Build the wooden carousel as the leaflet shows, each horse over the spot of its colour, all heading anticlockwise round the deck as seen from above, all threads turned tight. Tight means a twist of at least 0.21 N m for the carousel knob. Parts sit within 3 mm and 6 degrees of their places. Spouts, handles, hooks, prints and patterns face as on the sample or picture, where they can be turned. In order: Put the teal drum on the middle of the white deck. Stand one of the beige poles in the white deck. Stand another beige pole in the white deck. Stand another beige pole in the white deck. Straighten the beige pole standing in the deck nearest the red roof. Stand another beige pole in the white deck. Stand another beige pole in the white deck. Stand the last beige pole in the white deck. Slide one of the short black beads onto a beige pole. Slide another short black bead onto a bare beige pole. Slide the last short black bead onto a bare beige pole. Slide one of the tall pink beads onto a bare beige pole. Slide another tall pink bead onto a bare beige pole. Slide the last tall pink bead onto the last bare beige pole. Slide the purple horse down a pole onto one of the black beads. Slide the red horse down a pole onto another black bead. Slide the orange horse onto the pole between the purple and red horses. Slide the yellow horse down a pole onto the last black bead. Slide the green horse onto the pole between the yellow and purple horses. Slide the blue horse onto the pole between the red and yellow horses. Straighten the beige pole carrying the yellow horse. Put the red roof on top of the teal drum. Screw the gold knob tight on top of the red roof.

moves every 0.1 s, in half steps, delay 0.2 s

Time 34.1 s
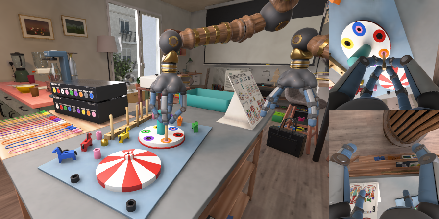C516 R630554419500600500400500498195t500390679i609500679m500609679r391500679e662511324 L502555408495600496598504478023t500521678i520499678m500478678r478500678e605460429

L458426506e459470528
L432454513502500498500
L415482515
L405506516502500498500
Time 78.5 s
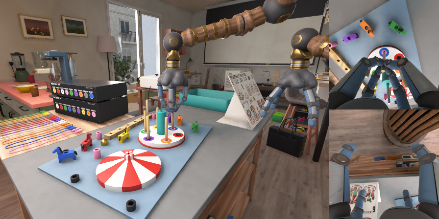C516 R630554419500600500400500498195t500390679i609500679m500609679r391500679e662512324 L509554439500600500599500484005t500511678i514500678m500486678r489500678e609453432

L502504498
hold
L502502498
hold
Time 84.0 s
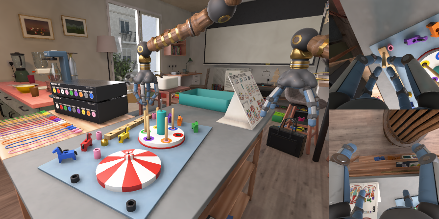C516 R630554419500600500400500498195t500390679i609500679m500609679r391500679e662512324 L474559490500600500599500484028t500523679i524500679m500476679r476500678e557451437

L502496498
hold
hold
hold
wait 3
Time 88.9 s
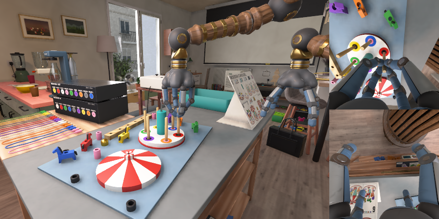C516 R630554419500600500400500498195t500390679i609500679m500609679r391500679e662512324 L515553420501600500598500521005t500513678i512500678m500488678r487500678e613452431

L502504498
L502508496
L500510496
L500510498
L502508498
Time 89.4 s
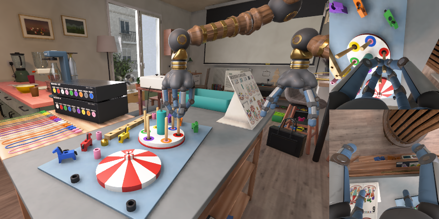C516 R630554419500600500400500498195t500390679i609500679m500609679r391500679e662512324 L515554420501600500598499521005t500513678i512500678m500488678r487500678e613452430

L502506498
hold
hold
hold
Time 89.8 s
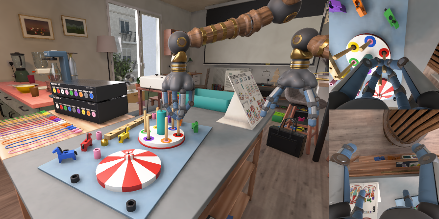C516 R630554419500600500400500498195t500390679i609500679m500609679r391500679e662512324 L514556420501600500598499521005t500513678i512500678m500488678r487500678e612453430

L504510500496500502500e506498498
L504518502492500504500e510502494
L504522504492500506500e512506492
L504522502492500506500
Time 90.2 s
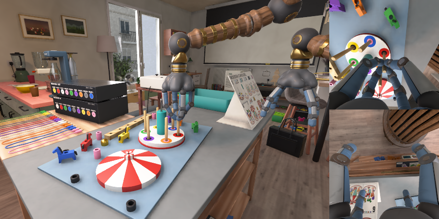C516 R630554419500600500400500498195t500390679i609500679m500609679r391500679e662512324 L514557420499600498598501521005t500513678i512500678m500488678r487500678e613453430

L504516500
hold
hold
L500508496t500484490i475500484m500525484r526500483
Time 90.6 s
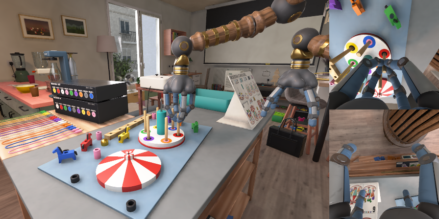C516 R630554419500600500400500498195t500390679i609500679m500609679r391500679e662511324 L515559421496600494598505521005t500512678i511500678m500488678r487500678e615454429

L500506496t500494497i491500495m500509495r509500495
L502504496t500501500i501500500m500499500r499500500
L502502496t500501500i501500500m500499500r499500500
L502500496t500502500i501500500m500499500r499500500
L502494498t500502499i502500499m500499499r498500499
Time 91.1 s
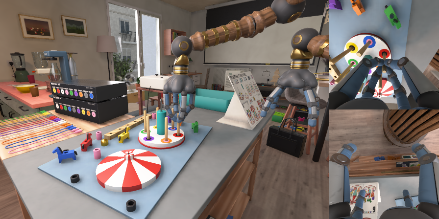C516 R630554419500600500400500498195t500390679i609500679m500609679r391500679e662512324 L515559421496600494598505521007t500513678i513500679m500487679r486500679e615454429

L502476498t500506499i507500499m500494499r495500499
L502458498t500511500i514500499m500487499r488500499
L500434496t500509501i511500500m500488500r490500500
L496416492t500506501i507500501m500492501r493500501
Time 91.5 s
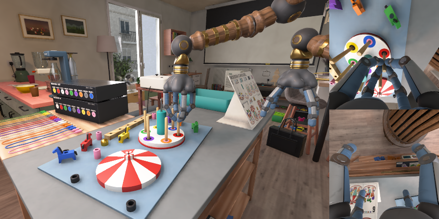C516 R630554419500600500400500498195t500390679i609500679m500609679r391500679e662512324 L515558421496600494598505521011t500516678i515500679m500485679r484500679e616453429

L479416479500498500500m500498501e485464523
L459428466
L438462448500496498500
L426496437502494498500
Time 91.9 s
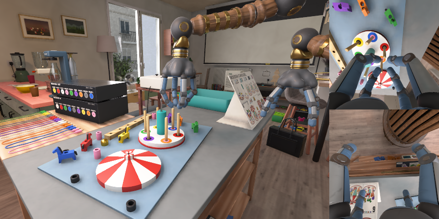C516 R630554419500600500400500498195t500390679i609500679m500609679r391500679e662511324 L513541419496600494598505521033t500526678i526500679m500473679r474500679e616446432

L421518431
L421526431502496500500
L423528431502496500500e400536502
L425526433502496500500
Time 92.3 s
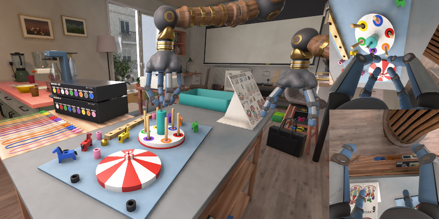C516 R630554419500600500400500498195t500390679i609500679m500609679r391500679e662512324 L498538407498600495597503524033t500526678i526500679m500474679r473500679e598450436

L425526433502494500500
L425526433502494502500
L425528433502496502500
L423526433502496502500e401528472
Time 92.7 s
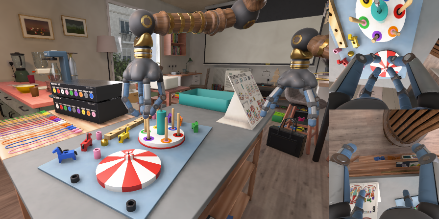C516 R630554419500600500400500498195t500390679i609500679m500609679r391500679e662512324 L480545392499600496596502528033t500526678i526500679m500474679r473500679e576458435

L423526433502496500500e401522470
L425526433502496500500e405522464
L425526433502496502500e408522457
L424526435504496502500e410518453
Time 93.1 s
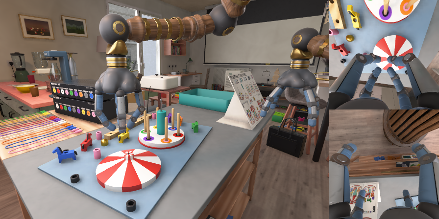C516 R630554419500600500400500498195t500390679i609500679m500609679r391500679e662512324 L465550380500600497595501531033t500526678i526500679m500474679r473500679e553465429

L426532435502496502500e412518449
L430538437502496502500e418518445
L440552448502496502500e434520444
L452564458e450522448
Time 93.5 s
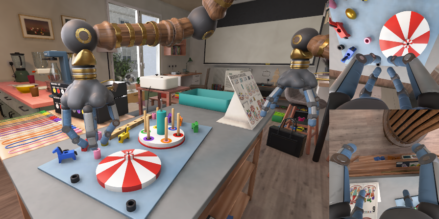C516 R630554419500600500400500498195t500390679i609500679m500609679r391500679e663512324 L446558363501600499594500534033t500526678i526500679m500474679r473500679e532469418

L473560475500498504500
L492544490
L500520500
L502504502
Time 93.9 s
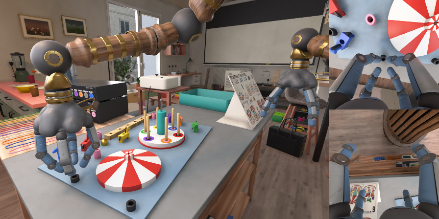C516 R630554419500600500400500498195t500390679i609500679m500609679r391500679e663512324 L435571354501600500593499536033t500526678i526500679m500474679r473500679e520474407

L502498500
hold
L502500498
L502512498
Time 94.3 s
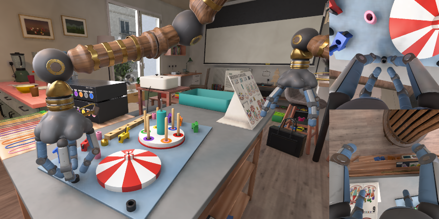C516 R630554419500600500400500498195t500390679i609500679m500609679r391500679e663512324 L435574354500600500593500536033t500526678i526500679m500474679r473500679e521475406

L504522498
L504524498
L502520498
L502512498
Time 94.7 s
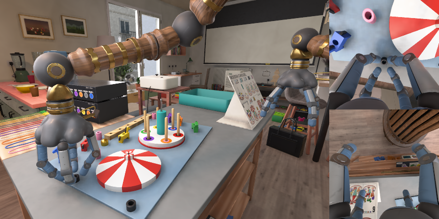C516 R630554419500600500400500498195t500390679i609500679m500609679r391500679e663512324 L435576354500600500593500536033t500526678i526500679m500474679r473500679e521476405

L502502498502500500500
hold
hold
Lt500498500i498500500m500502500r502500500
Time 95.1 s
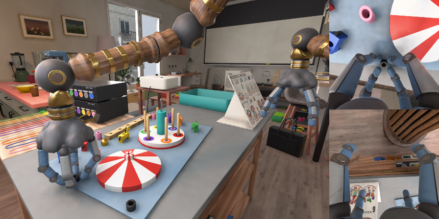C516 R630554419500600500400500498195t500390679i609500679m500609679r391500679e663512324 L435580354500600500593500536033t500526678i526500679m500474679r474500679e521477403

Lt500496500i495500500m500505500r504500500
hold
Lt500496500i495500500m500505500r505500500
L502502500500500500500t500496501i495500500m500501500r505500500
Lt500496501i495500500r505500500
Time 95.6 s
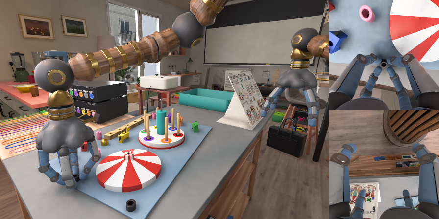C516 R630554419500600500400500498195t500390679i609500679m500609679r391500679e663512324 L435580354500600500593500536026t500523678i523500679m500477679r475500679e521477403

L502502502t500495500i494500499r506500499
Lt500494499i494500499r507500499
Lt500494500i499500500m500499500r507500499
Lt500498498i496500498m500506497r507500497
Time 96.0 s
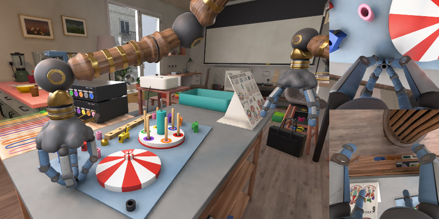C516 R630554419500600500400500498195t500390679i609500679m500609679r391500679e663512324 L435580354500600500593500536021t500518679i518500679m500478679r477500680e521477403

Lt500495496i491499494m500514493r511500493
Lt500492494i485499491m500520490r517500490
L502498502m500518491
L502480500i487498493m501516492r515498492
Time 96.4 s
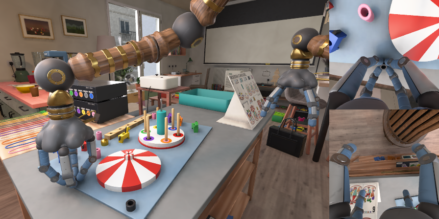C516 R630554419500600500400500498195t500390679i609500679m500609679r391500679e663512324 L435580354500600499593500536018t500515678i516501678m500478679r480500679e521477403

L502458500e497480516
L508430504i487497493e501470528
L518412511e511468538
L535412525500498500500e528470547
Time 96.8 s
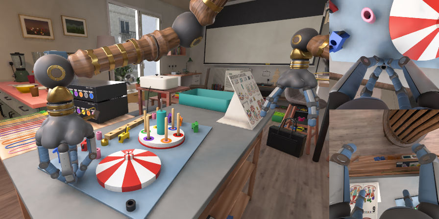C516 R630554419500600500400500498195t500390679i609500679m500609679r391500679e663512324 L435576354500600500593500536017t500515678i516501678m500479679r480500679e521475405

L552424540500496498500e546472554
L568442553500496498500e564476556
L578460561500496498500e578478555
L583470567500496498500t500493496i487496493m499516492r514497493e586478551
